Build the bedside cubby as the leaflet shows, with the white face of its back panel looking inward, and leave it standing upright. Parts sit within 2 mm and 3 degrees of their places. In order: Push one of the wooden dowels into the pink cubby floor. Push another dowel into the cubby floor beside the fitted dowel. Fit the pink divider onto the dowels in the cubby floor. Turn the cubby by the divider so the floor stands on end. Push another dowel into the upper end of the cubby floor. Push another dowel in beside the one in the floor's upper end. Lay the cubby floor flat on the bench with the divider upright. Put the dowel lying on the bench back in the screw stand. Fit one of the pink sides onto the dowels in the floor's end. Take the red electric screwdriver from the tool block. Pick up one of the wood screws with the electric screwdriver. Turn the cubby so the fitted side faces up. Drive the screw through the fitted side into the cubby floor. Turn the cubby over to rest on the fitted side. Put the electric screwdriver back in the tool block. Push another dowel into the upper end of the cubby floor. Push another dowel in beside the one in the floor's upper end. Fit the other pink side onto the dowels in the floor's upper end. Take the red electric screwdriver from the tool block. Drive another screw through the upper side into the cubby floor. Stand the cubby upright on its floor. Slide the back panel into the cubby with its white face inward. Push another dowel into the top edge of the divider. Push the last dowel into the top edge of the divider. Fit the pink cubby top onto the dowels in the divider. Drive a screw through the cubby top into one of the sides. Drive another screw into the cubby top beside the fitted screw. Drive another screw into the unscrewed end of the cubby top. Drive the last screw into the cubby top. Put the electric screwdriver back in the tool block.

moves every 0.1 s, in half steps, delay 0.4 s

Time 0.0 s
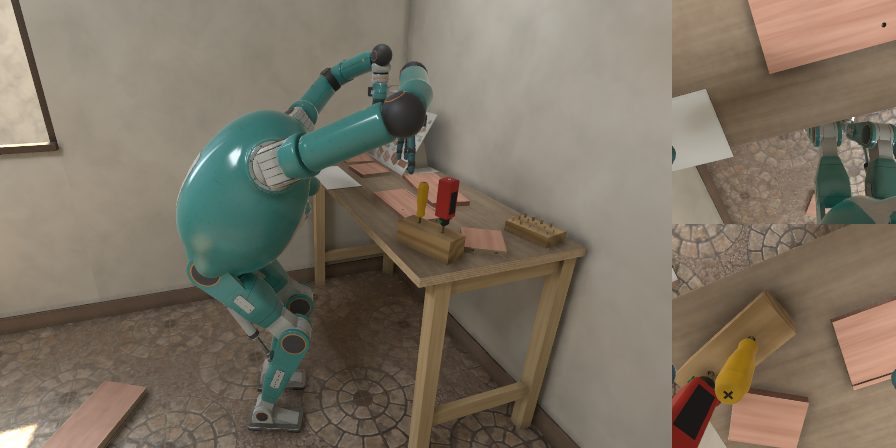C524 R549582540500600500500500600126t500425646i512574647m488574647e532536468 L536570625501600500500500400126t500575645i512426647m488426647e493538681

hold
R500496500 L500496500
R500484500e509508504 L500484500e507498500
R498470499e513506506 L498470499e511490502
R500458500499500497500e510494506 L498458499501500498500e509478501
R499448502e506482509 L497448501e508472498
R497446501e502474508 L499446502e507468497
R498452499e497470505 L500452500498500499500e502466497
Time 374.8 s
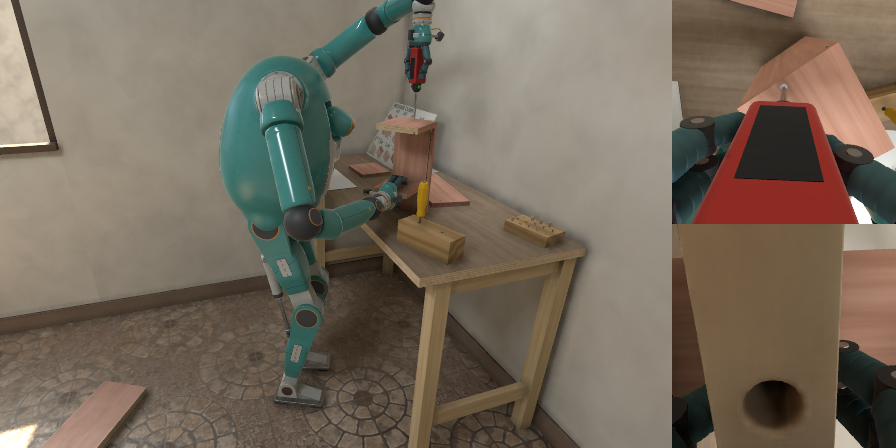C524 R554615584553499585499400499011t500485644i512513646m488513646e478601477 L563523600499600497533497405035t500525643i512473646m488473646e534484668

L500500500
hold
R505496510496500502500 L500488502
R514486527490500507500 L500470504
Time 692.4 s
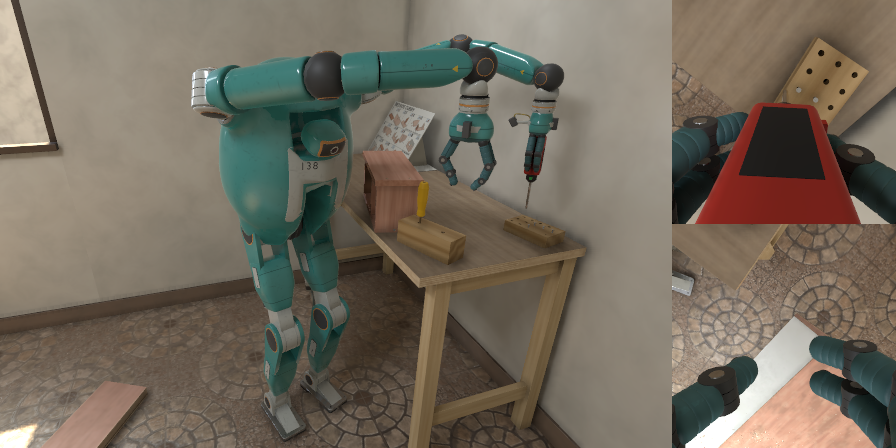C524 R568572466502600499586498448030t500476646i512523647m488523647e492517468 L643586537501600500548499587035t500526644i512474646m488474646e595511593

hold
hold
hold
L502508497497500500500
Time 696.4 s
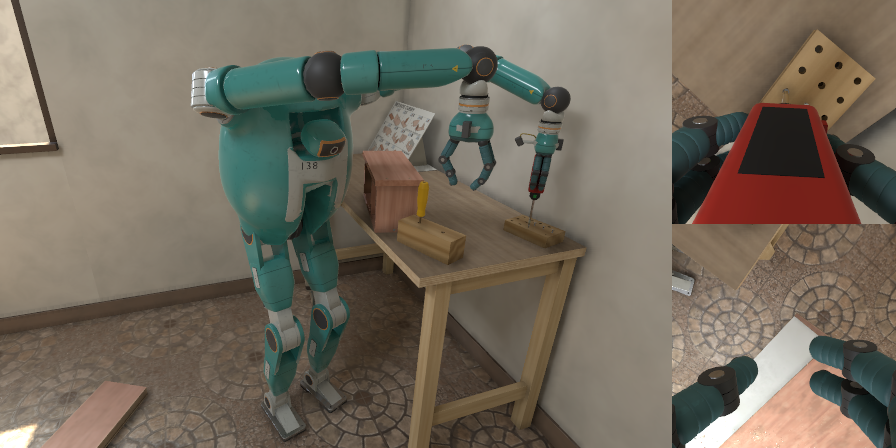C524 R568572466502600499586498448030t500476646i512523647m488523647e492517468 L646595538499600498544503590035t500526644i512474646m488474646e596516590

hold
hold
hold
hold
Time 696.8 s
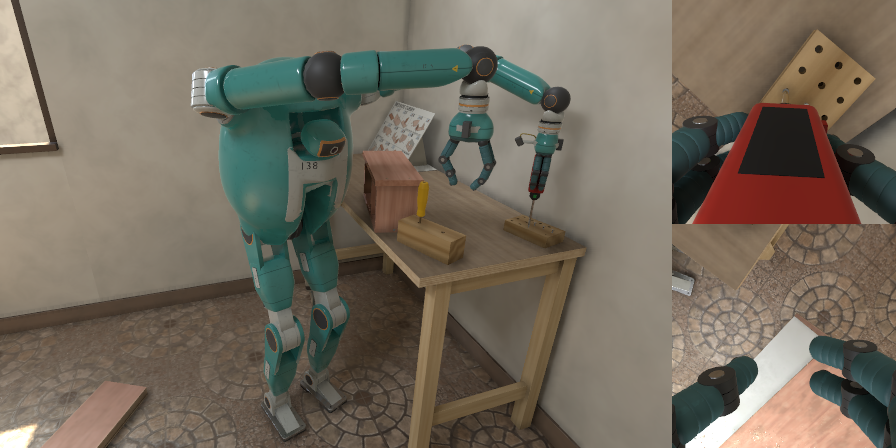C524 R568572466502600499586498448030t500476646i512523647m488523647e492517468 L646595538499600498544503590035t500526644i512474646m488474646e596516590

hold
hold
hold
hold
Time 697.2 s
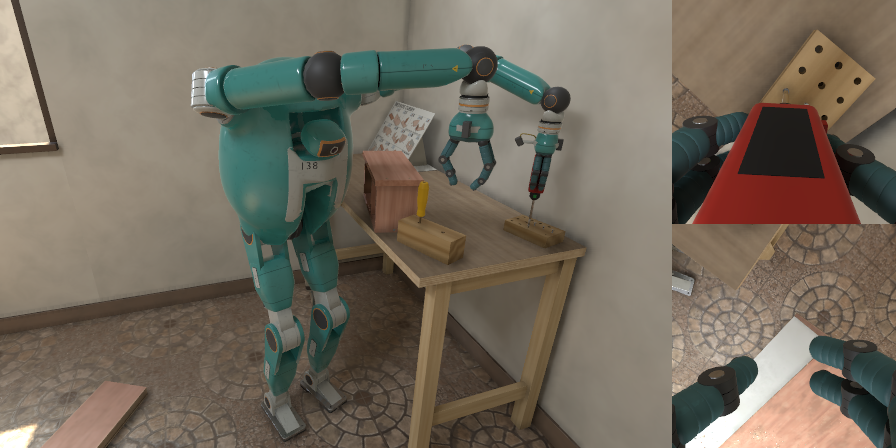C524 R568572466502600499586498448030t500476646i512523647m488523647e492517468 L646595538499600498544503590035t500526644i512474646m488474646e596516590

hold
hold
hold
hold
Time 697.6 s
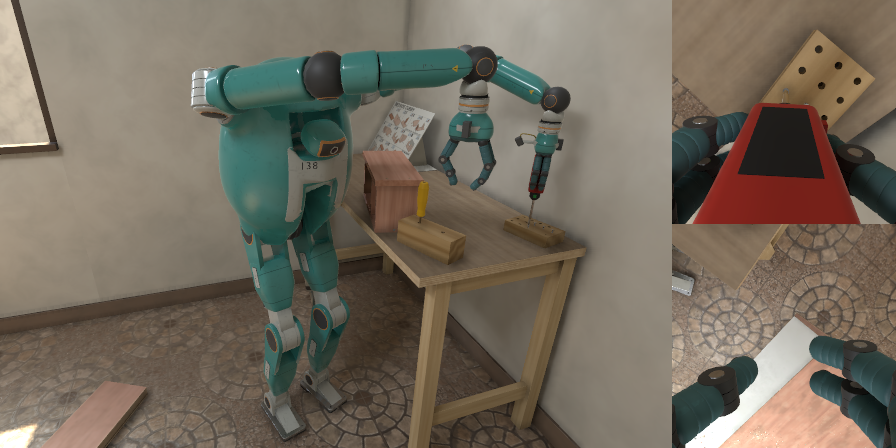C524 R568572466502600499586498448030t500476646i512523647m488523647e492517468 L646595538499600498544503590035t500526644i512474646m488474646e596516590

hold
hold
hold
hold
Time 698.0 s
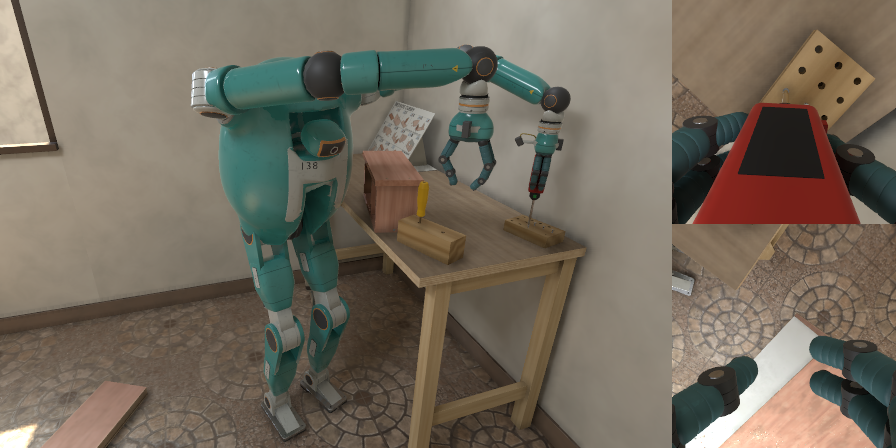C524 R568572466502600499586498448030t500476646i512523647m488523647e492517468 L646595538499600498544503590035t500526644i512474646m488474646e596516590

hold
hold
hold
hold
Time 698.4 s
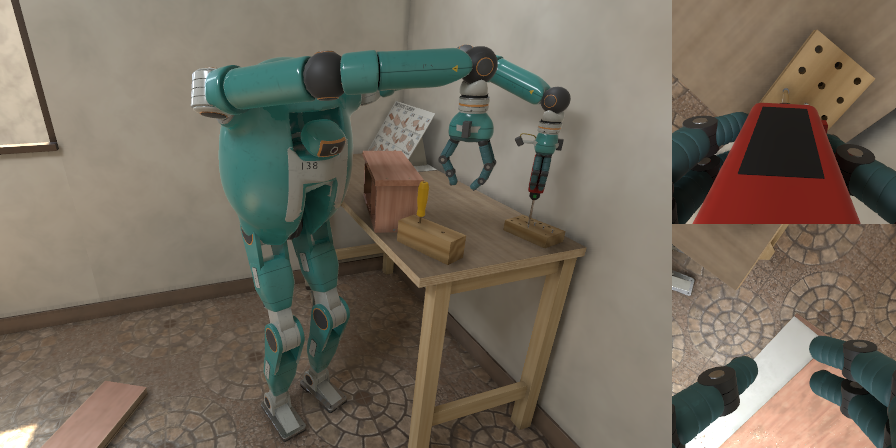C524 R568572466502600499586498448030t500476646i512523647m488523647e492517468 L646595538499600498544503590035t500526644i512474646m488474646e596516590

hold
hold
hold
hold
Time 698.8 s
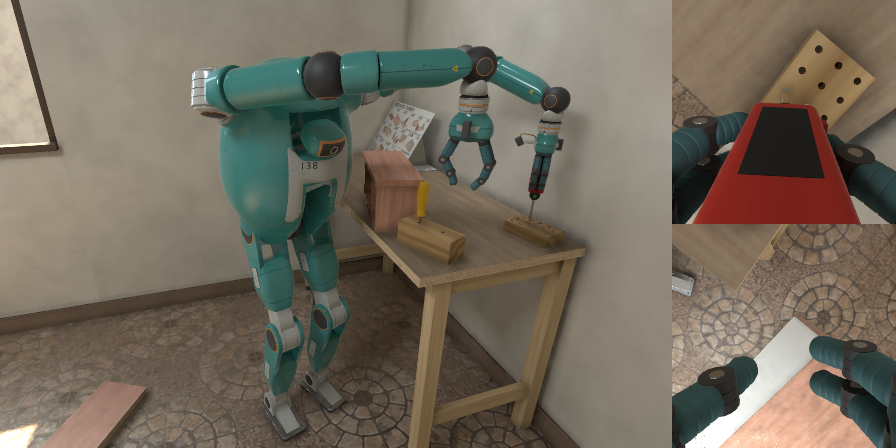C524 R568572466502600499586498448030t500476646i512523647m488523647e492517468 L646595538499600498544503590035t500526644i512474646m488474646e596516590

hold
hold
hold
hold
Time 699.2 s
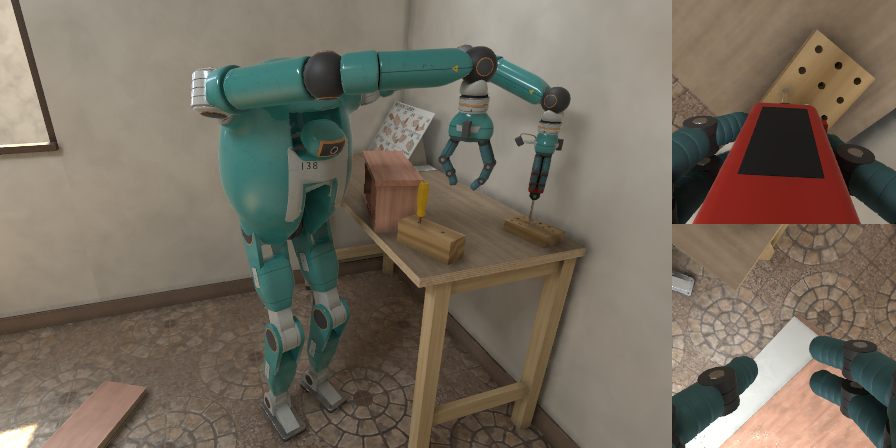C524 R568572466502600499586498448030t500476646i512523647m488523647e492517468 L646595538499600498544503590035t500526644i512474646m488474646e596516590

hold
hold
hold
L500478500
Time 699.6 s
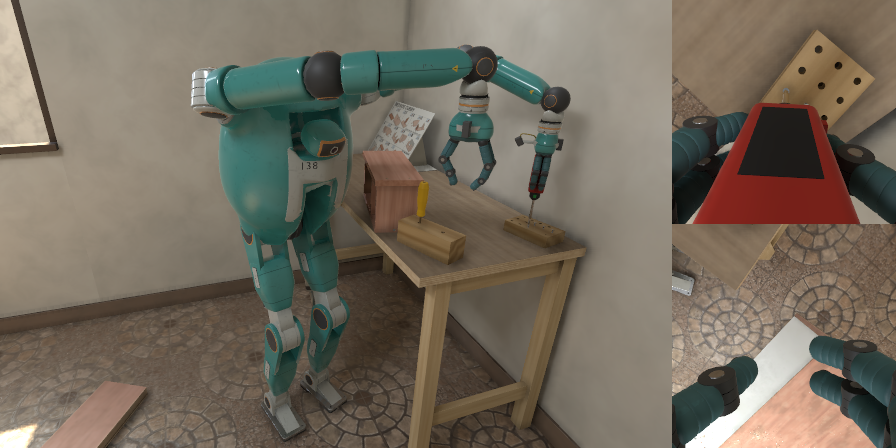C524 R568572466502600499586498448030t500476646i512523647m488523647e492517468 L646595538499600498544502590035t500526644i512474646m488474646e596516590

L500454500
L501436496
L494434491
L482430471
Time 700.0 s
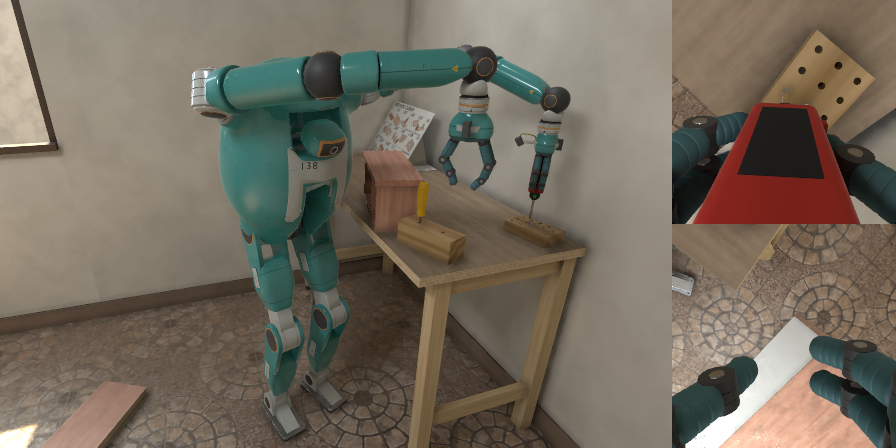C524 R568572466502600499586498448030t500476646i512523647m488523647e492518468 L646595538499600498544502590035t500526644i512474646m488474646e596515590

L468424450
L464426445
L466436452
L473450462
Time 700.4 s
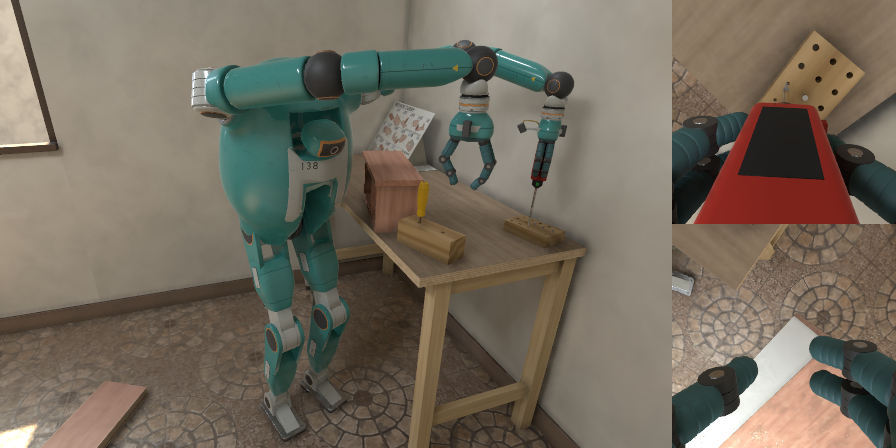C524 R568572466502600499586498448030t500476646i512523647m488523647e492517468 L646582537499600498544503590035t500526644i512474646m488474646e595510591

L481462473
L491478486
hold
hold
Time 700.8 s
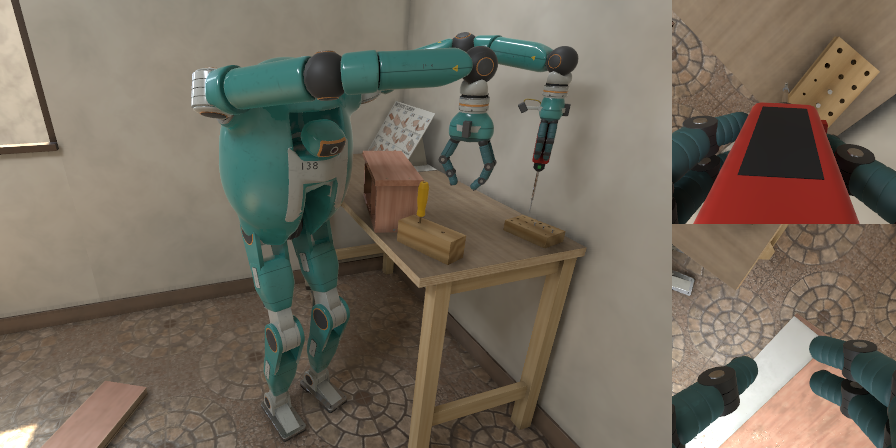C524 R568572466502600499586498448030t500476646i512523647m488523647e492517468 L638567526499600498544502590035t500526644i512474646m488474646e594506587

hold
hold
B499500501
B498499506
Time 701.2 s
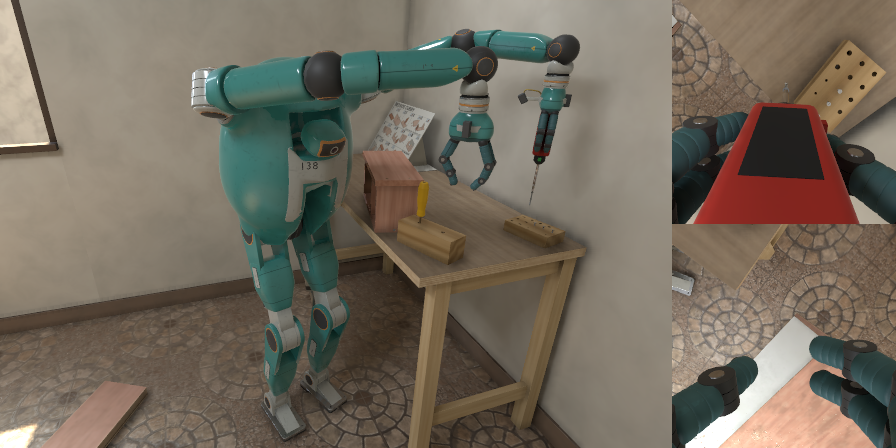C524 R568572466502600499586498448030t500476646i512523647m488523647e492517468 L636564523499600498544502590035t500526644i512474646m488474646e594505586

B494498515
B490496526
B486494537
B482492547
B479491556
L497498500 B477489563
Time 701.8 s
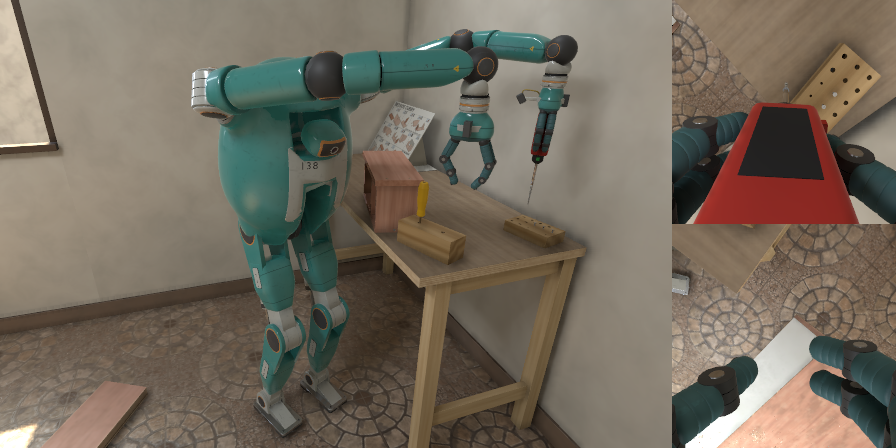C524 R569572470502600500587498451030t500476646i512523647m488523647e493517470 L636564529499600498541502591035t500526644i512474646m488474646e590505592

B474488569
B472488573
B472487576
B471486578
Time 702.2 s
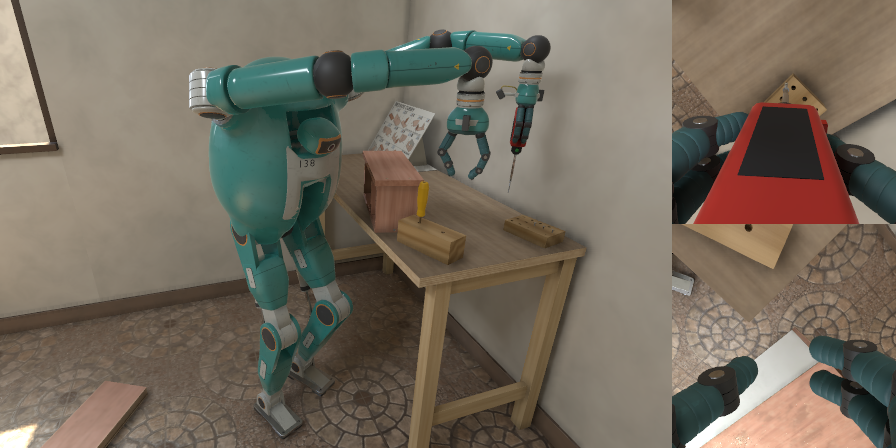C524 R573572494502600500594498467030t500476646i512523647m488523647e498517480 L628564564499600498524503597035t500526644i512474646m488474646e573505617

B471486578
B472487576
B474488572
B475489568
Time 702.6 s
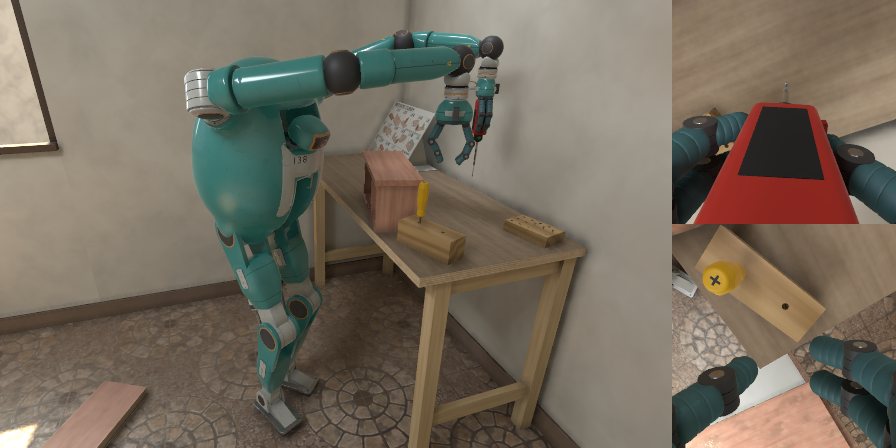C524 R570572526502600500599498490030t500476646i512523647m488523647e500517495 L607564607500600497501503600035t500526644i512474646m488474646e542505645

B477490562
B480491554
B483492545
B487494535
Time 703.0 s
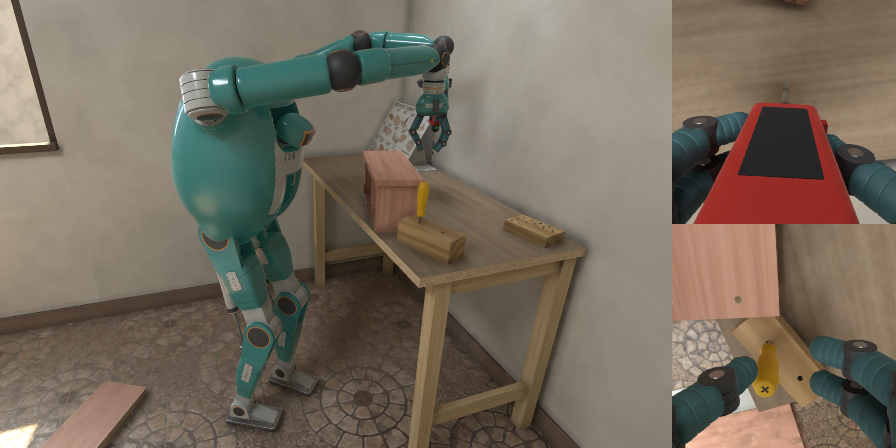C524 R562572552502600500599498510030t500476646i512523647m488523647e500517510 L583564639501600497481503598035t500526644i512474646m488474646e507505666

B490496525
B494498515
hold
hold
